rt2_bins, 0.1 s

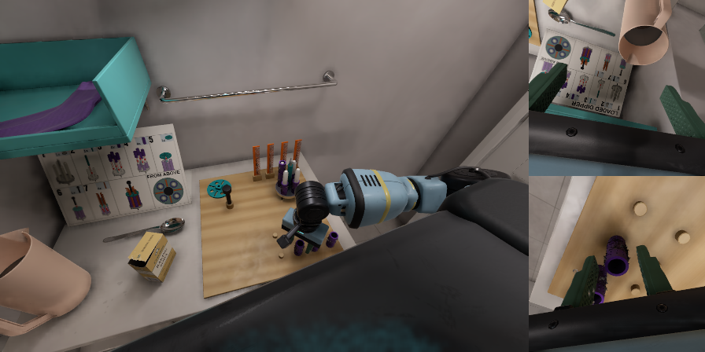R 317 -233 66, 1 0 -100, 81 59 0, 46. L 355 348 431, 42 0 -91, 0 100 0, 110. Base. Camera 90 -30 642, 65 -26 -71, -37 -93 0

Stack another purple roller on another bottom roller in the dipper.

0 128 128 128 128 128 128 205 128 128 128 128 128 128 0 128 128 128
